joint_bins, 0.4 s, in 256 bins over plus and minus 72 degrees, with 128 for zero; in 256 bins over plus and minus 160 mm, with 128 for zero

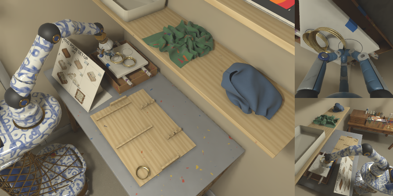R joints -11 40 6 80 -10 39 -77, 678 146 159, 37 5 -93, -13 99 0, 0, tips 0 -8 147, 6 4 146, -7 4 145. Torso joints 581. Base. Camera 52 -883 1185, 44 45 -78, 77 -63 8

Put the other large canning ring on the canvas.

121 139 132 113 126 133 126 0 128 129 127 128 128 128 127 128 129 128 128 128 128
